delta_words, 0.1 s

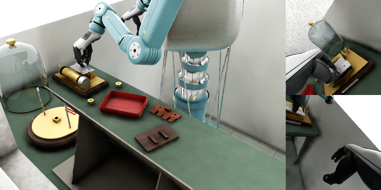R -66 522 1275, 0 100 0, -98 0 22, 55, tips 15 12 124, 21 82 126, 4 82 125. L -249 540 1008, -6 100 -7, 70 9 71, 2, tips 16 -34 124, 16 -56 125, 7 -45 62. Base. Camera 617, -1 57 82, 100 1 0

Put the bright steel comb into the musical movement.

R right 0 open 1t500499500i500501500m500500500 L down 7 tipaway 0 close 2t502478492i505524489m500500500 B500500500
